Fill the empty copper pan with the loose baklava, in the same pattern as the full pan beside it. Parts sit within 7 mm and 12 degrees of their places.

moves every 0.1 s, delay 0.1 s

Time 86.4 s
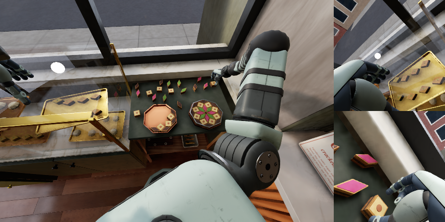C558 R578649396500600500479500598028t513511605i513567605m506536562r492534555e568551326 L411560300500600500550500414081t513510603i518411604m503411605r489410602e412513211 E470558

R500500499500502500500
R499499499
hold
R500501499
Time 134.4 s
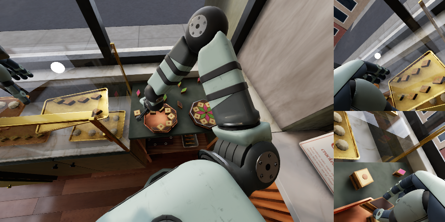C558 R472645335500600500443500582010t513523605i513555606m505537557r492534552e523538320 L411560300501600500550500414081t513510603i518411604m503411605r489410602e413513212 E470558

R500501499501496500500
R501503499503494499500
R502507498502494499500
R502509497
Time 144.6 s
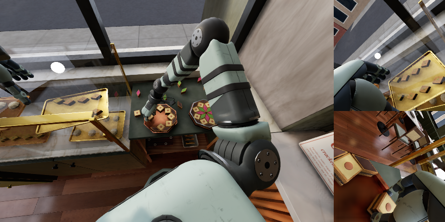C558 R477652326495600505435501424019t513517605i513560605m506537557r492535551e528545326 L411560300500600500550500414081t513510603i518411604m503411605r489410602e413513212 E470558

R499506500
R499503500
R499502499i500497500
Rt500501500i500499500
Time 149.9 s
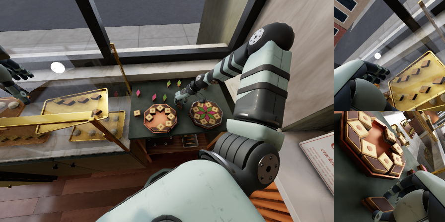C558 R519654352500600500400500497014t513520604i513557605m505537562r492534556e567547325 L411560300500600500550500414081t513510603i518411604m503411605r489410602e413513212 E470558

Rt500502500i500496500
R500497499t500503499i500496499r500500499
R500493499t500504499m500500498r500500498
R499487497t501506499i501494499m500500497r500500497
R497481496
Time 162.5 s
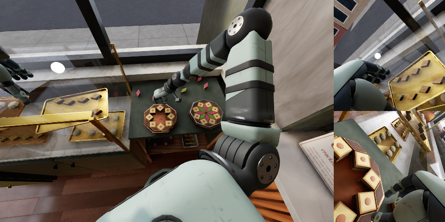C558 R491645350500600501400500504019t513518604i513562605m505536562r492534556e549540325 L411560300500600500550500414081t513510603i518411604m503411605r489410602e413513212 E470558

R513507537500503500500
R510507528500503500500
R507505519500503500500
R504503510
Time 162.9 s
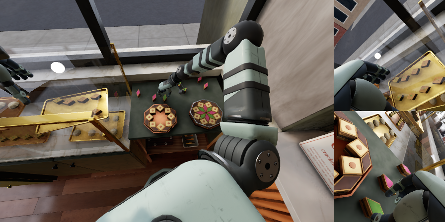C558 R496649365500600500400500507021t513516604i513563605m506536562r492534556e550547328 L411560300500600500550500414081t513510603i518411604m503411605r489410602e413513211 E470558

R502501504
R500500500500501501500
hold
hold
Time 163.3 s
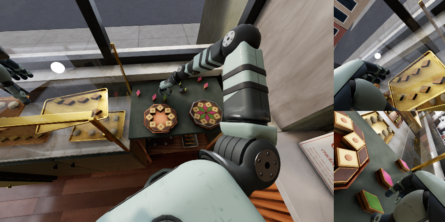C558 R497650367500600500400500509021t513516604i513563605m506536562r492534556e551549329 L411560300500600500550500414081t513510603i518411604m503411605r489410602e413513211 E470558

hold
hold
hold
R499499498
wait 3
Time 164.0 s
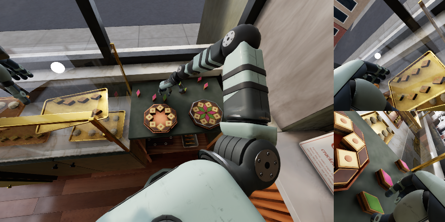C558 R496650367499600500400500509021t513516604i513563605m506536562r492534556e551550329 L411560300500600500550500414081t513510603i518411604m503411605r489410602e413513212 E470558

R500507499
R500515499501499499500t500502500i500499500
R500514499t500505500i500496500
R500507500500500500500
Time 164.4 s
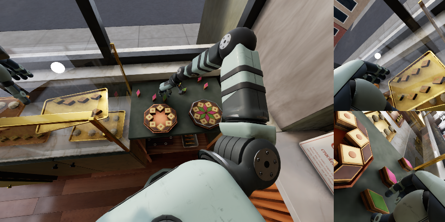C558 R496654367500600500400500508020t513517604i513562605m506536562r492534556e550552330 L411560300500600500550500414081t513510603i518411604m503411605r489410602e413513212 E470558

Rt500505500i500496500
Rt500504500i500496500
R500499498t500504500i500496500
Rt500504500i500496500
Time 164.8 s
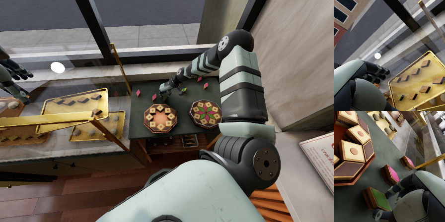C558 R496655367500600500400500509012t513523604i513557605m506536562r492534556e549553331 L411560300500600500550500414081t513510603i518411604m503411605r489410602e413513211 E470558

Rt500504500i500496500
R500499499t500504500i500496500
R500495499t500502499i500498499
R500490498t500503499i500497499m500500498r500500498
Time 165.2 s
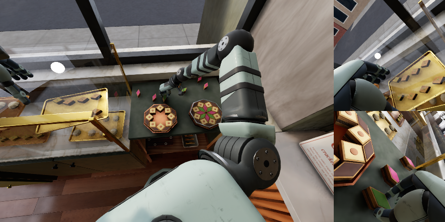C558 R496655367500600500400500509008t513525605i513555606m506536562r492534556e549553331 L411560300500600500550500414081t513510603i518411604m503411605r489410602e413513211 E470558

R500483496500498500500t500505499i501495499m500500497
R500479492500496500500r500500497
R499479485500493500500m500500497
R498482477500490500500r500500498
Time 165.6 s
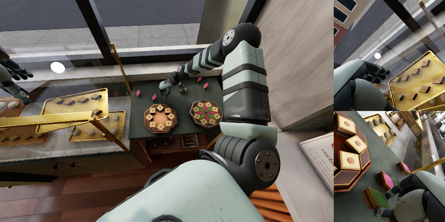C558 R496648365500600500400500505007t513526605i513554605m506537560r492534553e550549329 L411560300500600500550500414081t513510603i518411604m503411605r489410602e413513211 E470558

R497486467500488500500r500501498e503484493
R496490458500487500500
R496494453500487500500
R496497451500487500500
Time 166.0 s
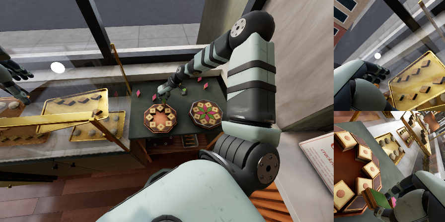C558 R495643351500600500401500488007t513526605i513554605m506537558r492535551e552541326 L411560300500600500550500414081t513510603i518411604m503411605r489410602e413513211 E470558

R496499452500487500500
R497502454500486500500
R498505461500486500500
R498506469500487500500
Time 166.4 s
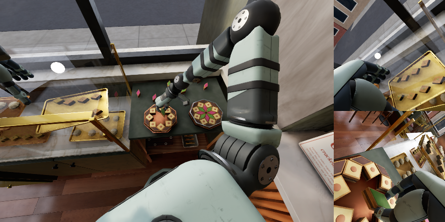C558 R494643332500600500405500469007t513526605i513554605m506537558r492535551e549536323 L411560300500600500550500414081t513510603i518411604m503411605r489410602e413513212 E470558

R498506479500490500500
R499505487500493500500
R500502494499496500500
hold
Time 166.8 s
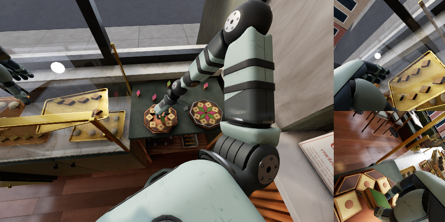C558 R493646324500600500410500456007t513526605i513554605m506537558r492535551e545536323 L411560300500600500550500414081t513510603i518411604m503411605r489410602e413513212 E470558

R501499499500500500500
hold
hold
R500503500497502500500
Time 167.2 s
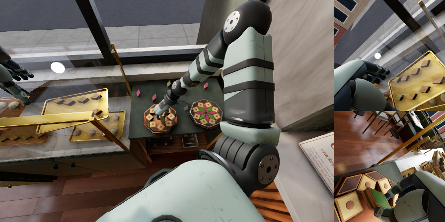C558 R493646324500600500410500456007t513526605i513554605m506537558r492535551e545536323 L411560300500600500550500414081t513510603i518411604m503411605r489410602e413513212 E470558

R501507500495504500500
R501509500
R501509500499502500500
R500510499
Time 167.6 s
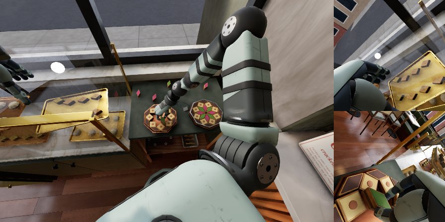C558 R493649324500600495409498459007t513526605i513554605m506537558r492535551e545539325 L411560300500600500550500414081t513510603i518411604m503411605r489410602e413513212 E470558

R500510498500500500500
R500509497
R501506497
R501503497
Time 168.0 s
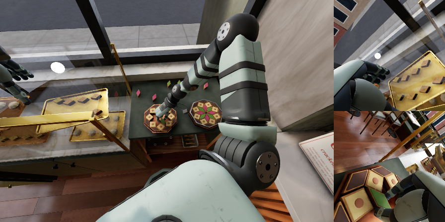C558 R493653324500600495409498460007t513526605i513554605m506537558r492535551e544543327 L411560300500600500550500414081t513510603i518411604m503411605r489410602e413513212 E470558

R501501498t501504499i500497499
Rt500501500i500499500
R500500499t500499500i500501500
hold
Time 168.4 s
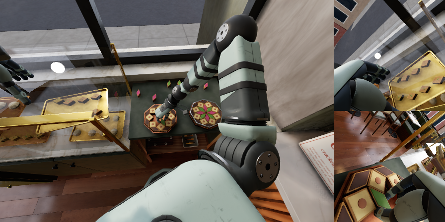C558 R494654323500600495409498460008t513525605i513555606m506537558r492535551e544544327 L411560300500600500550500414081t513510603i518411604m503411605r489410602e413513212 E470558

Rt500499500i500501500
Rt500499500i500501500
Rt500497500i500503500
Rt500496500i500503500
Ri500502500m500500502r500499502
Rm500500503r500499503
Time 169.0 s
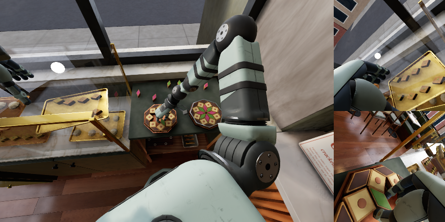C558 R493654323500600495409498460012t512522605i513558606m506537558r492535551e544544327 L411560300500600500550500414081t513510603i518411604m503411605r489410602e413513212 E470558

Rm500500503r500499504
Rm500500503
hold
hold
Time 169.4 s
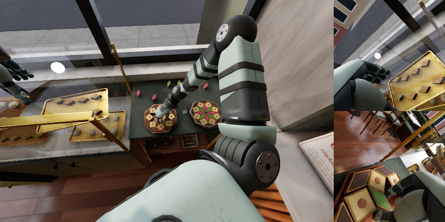C558 R494654323500600495409498460014t512521605i513558606m506536562r492534555e544544327 L411560300500600500550500414081t513510603i518411604m503411605r489410602e413513212 E470558

R501492499
R501484500t500499500
R503481506500501500500t500496500i499504500
R506483513500503500500
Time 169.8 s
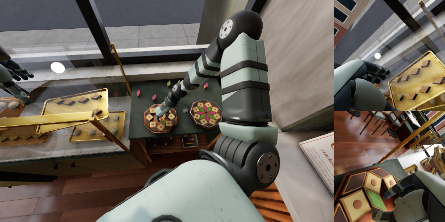C558 R494650324500600495409498460015t512520605i513558606m506536562r492534555e545541326 L411560300500600500550500414081t513510603i518411604m503411605r489410602e413513212 E470558

R511487525501505500500
R515491535501507500500t500498500
R517496543501508500500
R519499547500508500500
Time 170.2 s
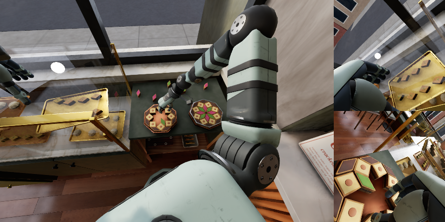C558 R498645336499600496406498467020t512517605i512562606m506536562r492534555e550539324 L411560300500600500550500414081t513510603i518411604m503411605r489410602e413513212 E470558

R520499548500508500500
R520499548501509500500
R519499548502509500500
R519499549502509499500
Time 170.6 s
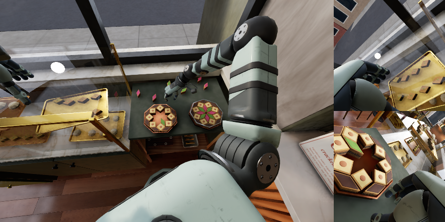C558 R506645357499600497402498479021t512516605i512562606m506536562r492534555e555544326 L411560300500600500550500414081t513510603i518411604m503411605r489410602e413513211 E470558

R519500548501509499500
R519501548501509500500
R519503547501509500500
R518505545502508500500
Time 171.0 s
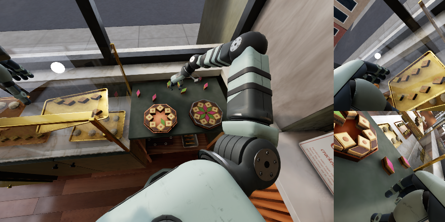C558 R514646378499600498400499491021t512516605i512562606m506536562r492534555e558554330 L411560300500600500550500414081t513510603i518411604m503411605r489410602e413513212 E470558

R515507537502509500500
R512506528502509500500
R508504519501507499500
R505503510501505499500
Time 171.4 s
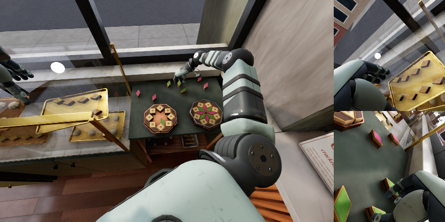C558 R520649392499600499400499503021t512516605i512562606m506536562r492534555e558567332 L411560300500600500550500414081t513510603i518411604m503411605r489410602e413513211 E470558

R501501504
hold
hold
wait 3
R499498498
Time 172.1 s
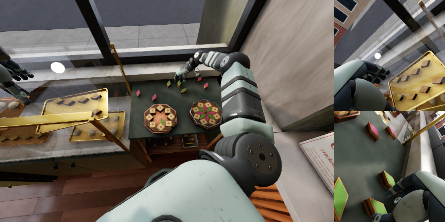C558 R520650395500600500400500506021t512516605i512562606m506536562r492534555e558571333 L411560300500600500550500414081t513510603i518411604m503411605r489410602e413513211 E470558

hold
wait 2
R499507498
R499514499500499500500t500503500i500497500
R499514499t500507500i500493500
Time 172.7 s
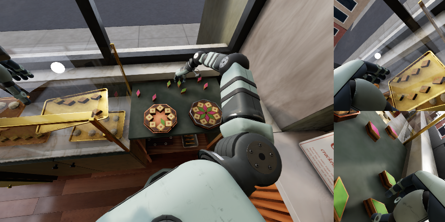C558 R520652395500600500400500506021t512516605i512562606m506536562r492534555e558572333 L411560300500600500550500414081t513510603i518411604m503411605r489410602e413513212 E470558

R500507499
R500502498t500506500i500493500
Rt501505500i501493500
Rt500505500i501493500
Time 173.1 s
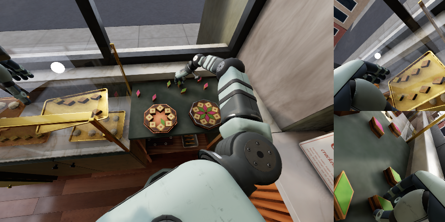C558 R520655395500600500400500505010t512523605i512555606m506536562r492534555e557576333 L411560300500600500550500414081t513510603i518411604m503411605r489410602e413513211 E470558

Rt500502499i500497499
Rt501505498i501494498m499500499r500500499
R500494498m500500498r500500498
R499489498t501507499i501494499m500500497
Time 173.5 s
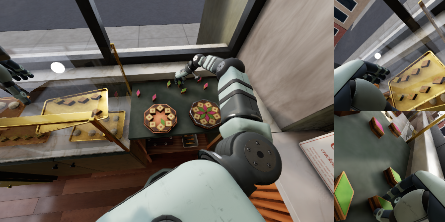C558 R520655395500600500400500505008t513524605i513552606m505537562r492534555e557576333 L411560300500600500550500414081t513510603i518411604m503411605r489410602e413513211 E470558

R498483496500502500500r500500498
R497479491500505500500
R494478484500510500500t500506499i501494498m500500498r500501498
R491481476500515500500e512456489
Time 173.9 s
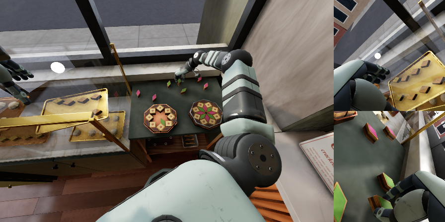C558 R519648393500600500401500511007t513525605i513552606m506537559r492534553e558568332 L411560300500600500550500414081t513510603i518411604m503411605r489410602e413513211 E470558

R486486465500518500500
R483491456500518500500
R481494451500518500500
R480496449500518500500
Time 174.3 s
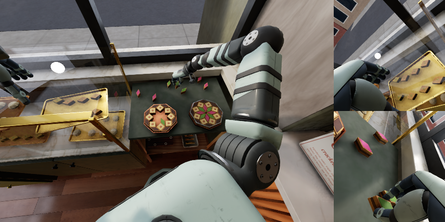C558 R514643379500600500407500536007t512525605i513552606m506537558r492535551e563549327 L411560300500600500550500414081t513510603i518411604m503411605r489410602e413513211 E470558

R480498449500518500500
R480499448500518500500
R479499448500518500500
R479499449500519500500
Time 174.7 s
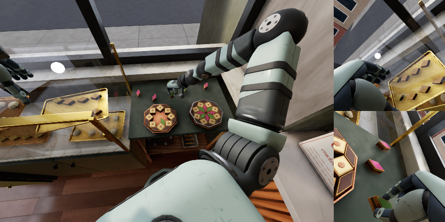C558 R506642358500600500420500559007t512525605i513552606m506537558r492535551e565539321 L411560300500600500550500414081t513510603i518411604m503411605r489410602e413513212 E470558

R480500451500519500500
R481502454500519500500
R484505462500519500500
R487506470500518501500
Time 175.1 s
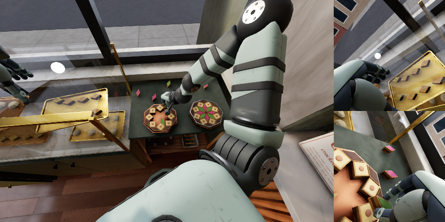C558 R498643339501600500439501579007t512525605i513552606m506537558r492535551e551533321 L411560300500600500550500414081t513510603i518411604m503411605r489410602e413513212 E470558

R491505479500515501500
R494503486500511501500
R498501493500506501500
hold
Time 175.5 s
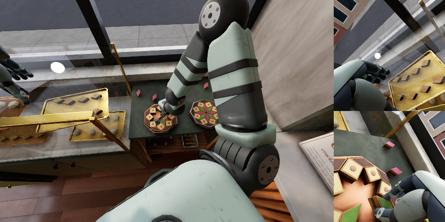C558 R495645331500600500455500589007t512525605i513552606m506537558r492535551e529531317 L411560300501600500550500414081t513510603i518411604m503411605r489410602e414513212 E470558

R501500500500501500500
hold
hold
Rt501506499i500495499m500500499
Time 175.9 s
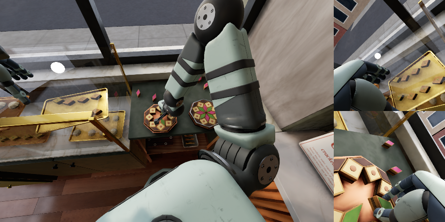C558 R495645331500600500456500590007t512525605i513552606m506537558r492535551e526531317 L411560300500600500550500414081t513510603i518411604m503411605r489410602e413513212 E470558

R501499499
R501502499500501499500
R500506500500502497500
R499509500500502496500
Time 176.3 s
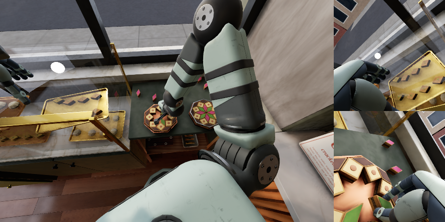C558 R495646331501600500457501590007t513525605i513552606m506537557r492535551e525531317 L411560300500600500550500414081t513510603i518411604m503411605r489410602e413513212 E470558

R500510500
R501510499500500499500
R502511499
R503510500
